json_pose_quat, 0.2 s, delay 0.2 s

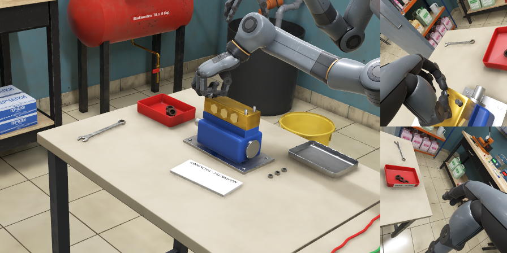R 480 -175 263, 0 0 -100, 100 0 0, 96, tips 17 -13 122, 29 106 123, 6 107 125, -18 107 121. L 590 190 142, 0 -2 -100, -98 -19 0, 2, tips 17 -32 107, 25 -57 110, 6 -44 75, -13 -40 66. Base. Camera 634 1745 787, 0 -90 -43, -100 -3 5
{"right": {"position": [0.480, -0.175, 0.263], "rotation": [0.001, -0.707, -0.707, 0.000], "gripper": 0.096, "thumb": [0.017, -0.013, 0.122], "index": [0.029, 0.106, 0.123], "middle": [0.006, 0.107, 0.125], "ring": [-0.018, 0.107, 0.121]}, "left": {"position": [0.590, 0.190, 0.142], "rotation": [0.006, 0.773, -0.635, 0.005], "gripper": 0.002, "thumb": [0.017, -0.032, 0.107], "index": [0.025, -0.057, 0.110], "middle": [0.006, -0.044, 0.075], "ring": [-0.013, -0.040, 0.066]}, "base": [0.000, 0.000, 0.000]}

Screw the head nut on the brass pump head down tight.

{"left": {"position": [0.591, 0.188, 0.140], "rotation": [0.005, 0.484, -0.875, 0.002], "gripper": 0.000, "thumb": [0.020, -0.051, 0.098], "index": [0.024, -0.039, 0.097], "middle": [0.006, -0.044, 0.070], "ring": [-0.013, -0.040, 0.061]}}
